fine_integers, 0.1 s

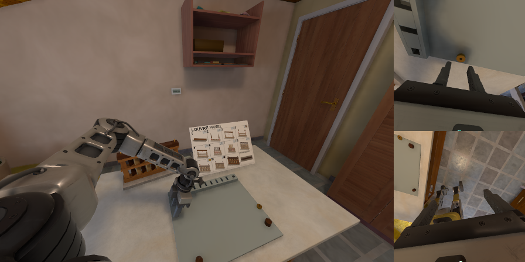R 320 -220 411, 0 0 -100, 0 -100 0, 110. L 339 360 49, -29 18 -94, -53 -85 0, 38. Base. Head 39 25. Camera 111 58 584, 70 57 -42, 63 -78 0
32001,-21992,41129,-31400,-1,-3,11000,33860,35995,4905,-28847,8279,5085,3840,0,0,0,6807,4348

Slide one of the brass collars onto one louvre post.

32013,-21989,41127,-31400,-2,-2,11000,33922,35918,3206,-28845,8289,5072,3840,1,0,-2,6805,4350
